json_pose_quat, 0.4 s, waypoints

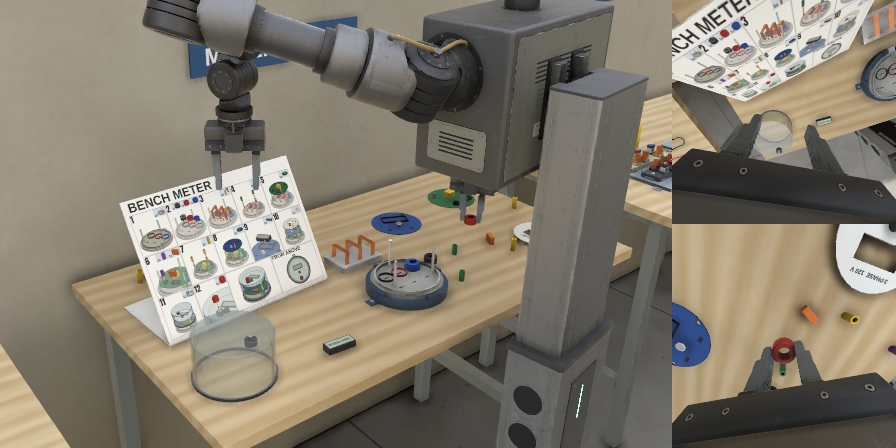R 291 -296 77, 0 0 -100, -93 -36 0, 30. L 431 340 318, 0 1 -100, -71 -71 0, 60. Base. Camera -636 1223 893, 61 -67 -43, -73 -68 1
{"right": {"position": [0.291, -0.296, 0.077], "rotation": [0.000, 0.823, -0.568, -0.002], "gripper": 0.030}, "left": {"position": [0.431, 0.340, 0.318], "rotation": [0.003, -0.924, 0.383, 0.002], "gripper": 0.060}, "base": [0.000, 0.000, 0.000]}

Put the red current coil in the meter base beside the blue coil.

{"right": {"position": [0.291, -0.147, 0.102], "rotation": [0.001, 0.823, -0.569, -0.003], "gripper": 0.000}, "left": {"rotation": [0.002, -0.924, 0.383, 0.002]}}
